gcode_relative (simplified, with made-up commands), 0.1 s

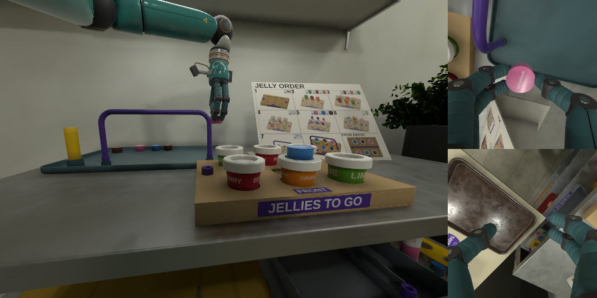R 420 -207 240, 0 0 -100, -1 100 0, 67, tips 0 -43 145, 12 42 146, -12 42 147. L 515 423 145, -6 3 -100, 47 88 0, 30, tips 0 23 145, 12 -24 147, -12 -24 146. Base. Head 43 9. Camera 164 63 122, 72 67 -16, 68 -73 0

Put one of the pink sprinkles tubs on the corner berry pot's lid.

T1 G91 G1 X0.0 Y0.0 Z0.0 A0.0 B0.0 C0.0 S67.8
T2 G91 G1 X-8.7 Y-12.0 Z11.4 A0.0 B0.0 C0.0 S15.2
